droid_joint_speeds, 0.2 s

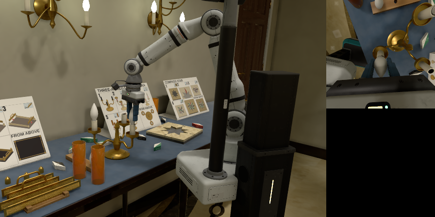R joints -60 11 115 -1 53 129, 283 375 991, 1 0 -100, 94 35 1, 34. Torso joints 449. Base. Camera -933 681 1333, 91 -34 -23, -34 -94 4

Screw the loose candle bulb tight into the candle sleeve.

[0.00, 0.00, 0.00, 0.00, 0.00, 0.00, 0.54, 0.000, 0.000, 0.000, 0.00]
